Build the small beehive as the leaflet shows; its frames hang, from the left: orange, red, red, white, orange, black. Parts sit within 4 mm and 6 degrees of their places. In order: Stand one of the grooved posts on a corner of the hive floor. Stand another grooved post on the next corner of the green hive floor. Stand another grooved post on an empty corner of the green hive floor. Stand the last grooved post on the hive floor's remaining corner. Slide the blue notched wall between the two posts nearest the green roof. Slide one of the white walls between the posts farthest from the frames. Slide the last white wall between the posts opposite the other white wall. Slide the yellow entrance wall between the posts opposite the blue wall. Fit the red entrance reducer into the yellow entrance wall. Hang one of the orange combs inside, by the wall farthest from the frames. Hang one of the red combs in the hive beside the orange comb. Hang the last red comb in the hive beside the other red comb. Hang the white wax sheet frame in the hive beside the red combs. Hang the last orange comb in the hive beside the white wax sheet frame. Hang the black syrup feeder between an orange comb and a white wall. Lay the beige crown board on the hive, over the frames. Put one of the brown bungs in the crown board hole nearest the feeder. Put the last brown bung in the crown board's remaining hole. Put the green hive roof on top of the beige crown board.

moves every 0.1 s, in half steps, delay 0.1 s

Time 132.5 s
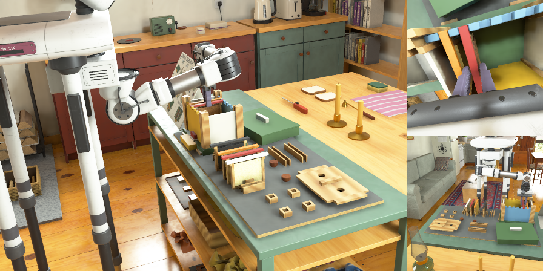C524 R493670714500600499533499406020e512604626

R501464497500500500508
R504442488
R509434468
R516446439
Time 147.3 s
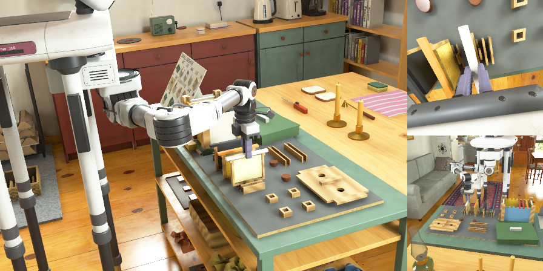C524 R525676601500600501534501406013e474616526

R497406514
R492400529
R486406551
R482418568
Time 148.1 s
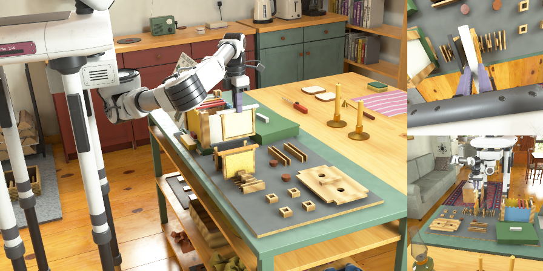C524 R519643623500600500534500406013e484596538

R472470602
R470472603e548470580
R470474603e559498586
R471476605e557500591
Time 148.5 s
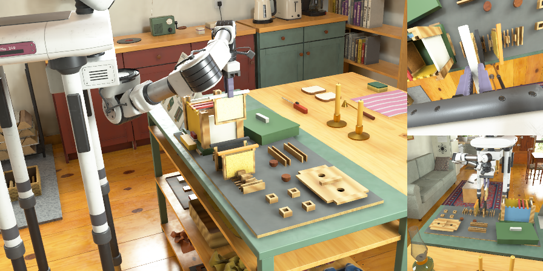C524 R513637644500600500534500406013e494588554

R471478605e541484596
R471480605e538490599
R471482605e538504603
R471486605e530500605
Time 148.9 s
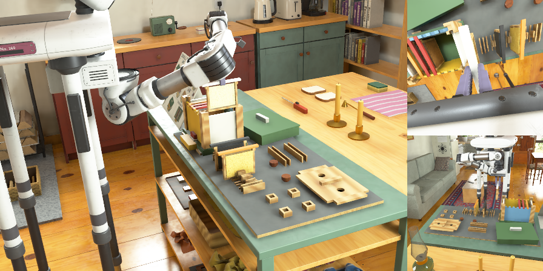C524 R507632666500600500534500406013e505587575

R471490605e516490604
R469496605e507488603
R470512601e503496598
R475526592e501506588
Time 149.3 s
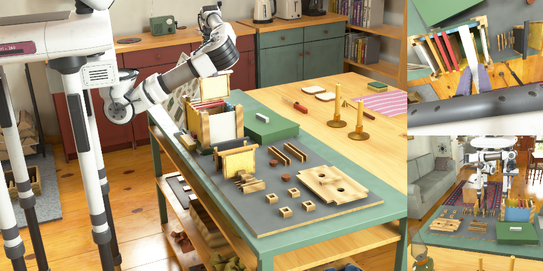C524 R501631688500600499534499406013e509586597

R485534560
R492536529
R499524507
R499512503
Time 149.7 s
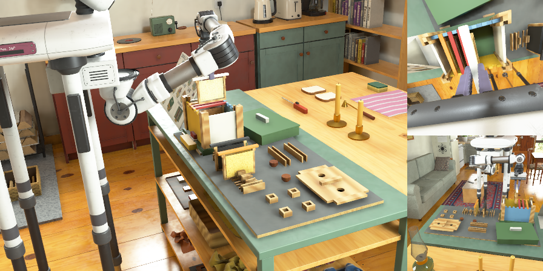C524 R498638699500600499534499406013e509588611

R501504502500502500500
hold
hold
hold
R500516500
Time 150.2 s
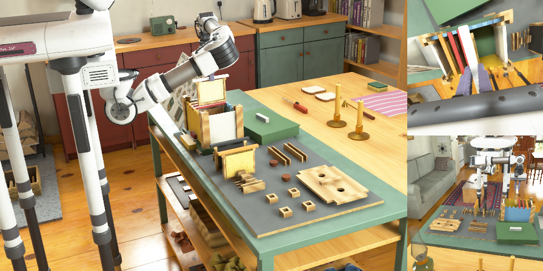C524 R498638700500600499533499406013e510588611

R500534500
R499558498
R499576498501500502500
R500588500
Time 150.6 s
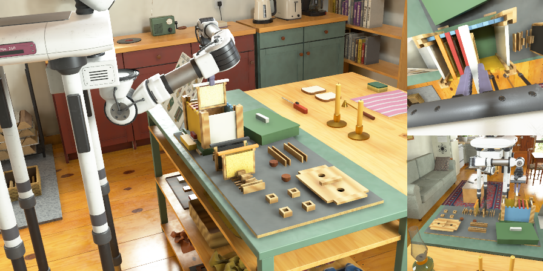C524 R498645700500600499533499406013e511591611

R500588500
R500574500
R500556500
R500536500
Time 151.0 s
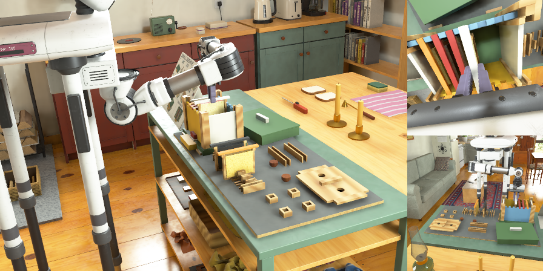C524 R498663699499600500533500406013e514599611

R500524500
R500516500
R500516500
R500510500
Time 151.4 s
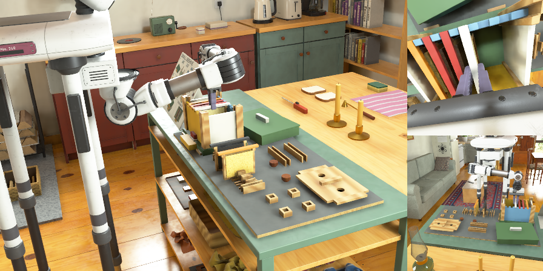C524 R498669700499600500533500406013e514602611

hold
hold
R500502500500500500510
R500502500500500500507
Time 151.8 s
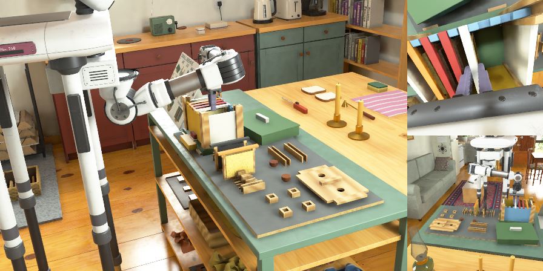C524 R498670700499600500533500406013e515602611

hold
hold
hold
hold
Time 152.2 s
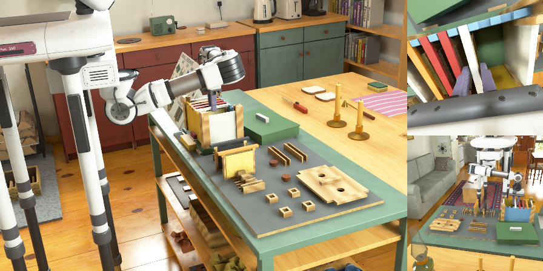C524 R498670700499600500533500406020e515602611

hold
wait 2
R502482499
R501462497500500500508
R504440488
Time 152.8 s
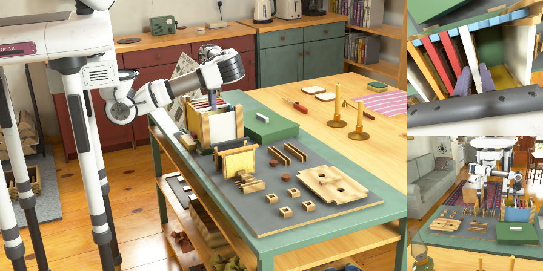C524 R498668699499600500533500406020e514602611

R506432472
R513446443
R521470414e497492413
R526492399e495504398
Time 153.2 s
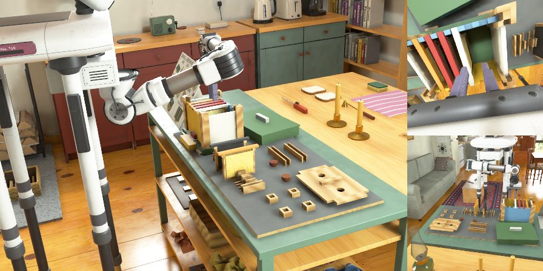C524 R500656691499600500533500406028e513595604

R527508396e490510396
R528518398e485514398
R526524399e478516399
R526526399e473520401
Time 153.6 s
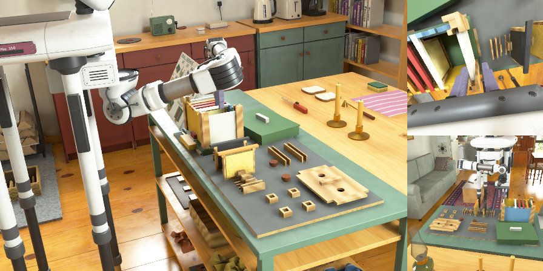C524 R506658669499600501533501406028e511597581

R526528399e467522403
R527530401e462524405
R525530401e456526408
R525530401
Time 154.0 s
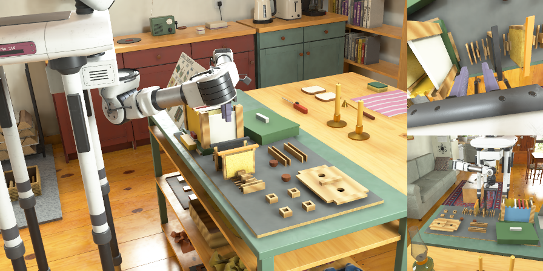C524 R511664648499600501533501406028e504602560

R526530399
R527530401
R525528408
R518522428
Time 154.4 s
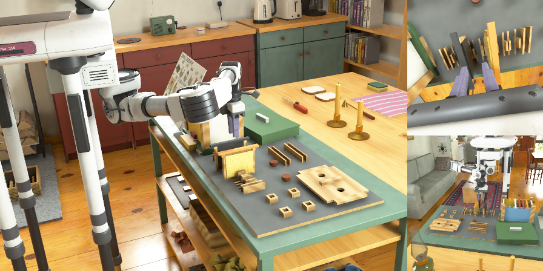C524 R516670627499600501533501406028e492607542

R512514450
R507506474
hold
hold
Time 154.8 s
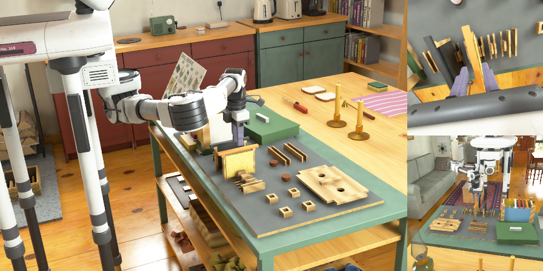C524 R518673618499600501533501406028e484610534

hold
R501518502499498498500
R499536503
R498542501
R500534500
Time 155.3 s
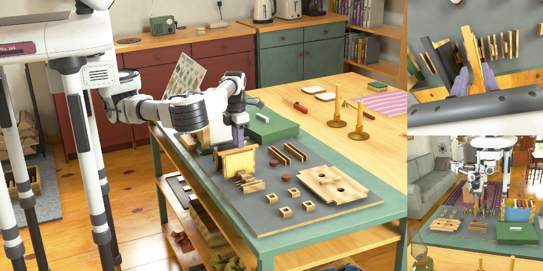C524 R518676619500600501534501406028e485611534

R500518500
hold
R500500500
R500500500500500500479
hold
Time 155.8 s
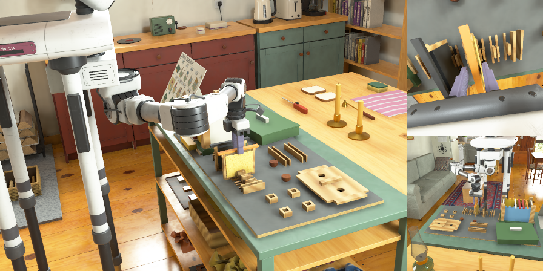C524 R518681619500600501534501406028e485613534

hold
hold
hold
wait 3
R500486500
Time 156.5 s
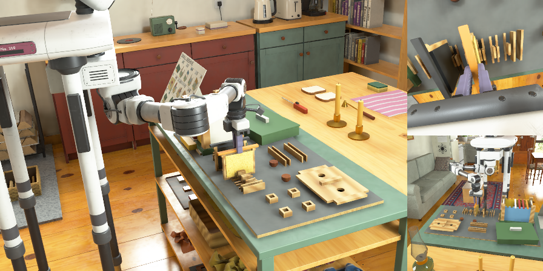C524 R518681619500600501534501406014e485613534

R500468500
R500442500
R501420502
R497404514
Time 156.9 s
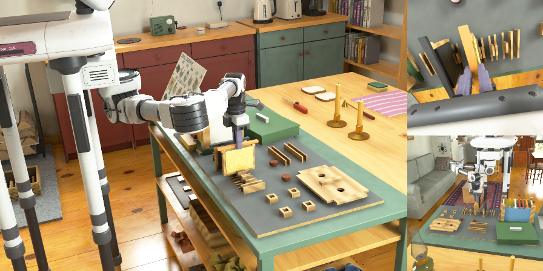C524 R518674619500600501534501406014e485610535

R492400529e512456523
R488406550
R484416567
R480428579
